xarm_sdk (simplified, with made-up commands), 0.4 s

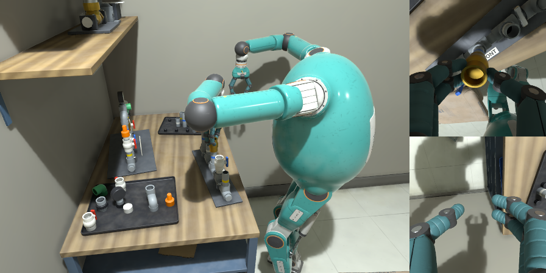R 396 -249 203, 0 1 -100, 87 50 0, 38, tips 0 -28 145, 12 27 147, -12 27 146. L 335 207 171, -1 6 -100, 0 -100 -6, 23, tips 0 18 143, 12 -23 146, -12 -22 146. Base. Camera -93 1102 745, 41 -77 -49, -89 -45 -3
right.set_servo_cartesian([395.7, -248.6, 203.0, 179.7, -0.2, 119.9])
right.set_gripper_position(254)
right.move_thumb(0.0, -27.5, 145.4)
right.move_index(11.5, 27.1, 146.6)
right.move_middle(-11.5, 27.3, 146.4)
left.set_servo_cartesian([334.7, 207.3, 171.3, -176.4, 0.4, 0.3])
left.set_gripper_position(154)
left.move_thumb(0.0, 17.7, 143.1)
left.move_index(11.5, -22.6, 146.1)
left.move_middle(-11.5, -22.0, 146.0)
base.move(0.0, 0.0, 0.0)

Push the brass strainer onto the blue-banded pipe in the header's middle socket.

right.set_servo_cartesian([396.8, -247.9, 204.3, 179.7, -0.1, 119.9])
right.set_gripper_position(252)
right.move_thumb(0.0, -27.4, 145.4)
right.move_index(11.5, 27.0, 146.6)
right.move_middle(-11.5, 27.2, 146.5)
left.set_servo_cartesian([333.6, 208.2, 162.4, -176.6, 0.9, 0.3])
left.set_gripper_position(53)
left.move_thumb(0.0, 10.6, 140.1)
left.move_index(11.5, -15.6, 144.1)
left.move_middle(-11.5, -15.6, 144.0)
base.move(0.1, 0.0, 0.0)
